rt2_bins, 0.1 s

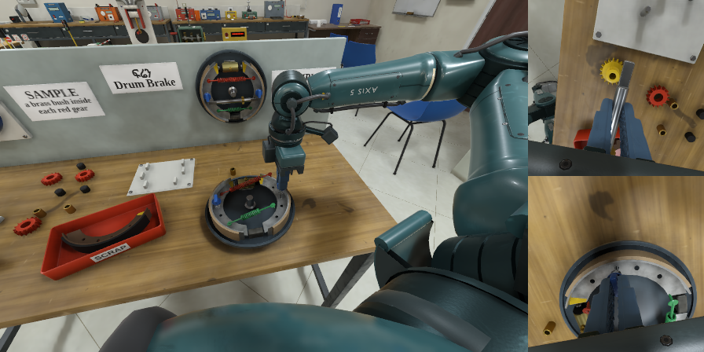R 381 -239 101, 1 0 -100, -95 30 -1, 7. L 544 392 154, 0 0 -100, 96 -30 0, 10. Base. Head -29 43. Camera 102 -40 436, 65 -35 -68, -48 -88 0

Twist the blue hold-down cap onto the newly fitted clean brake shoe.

0 128 128 128 128 128 128 255 128 128 128 128 128 128 255 128 128 128 128 128
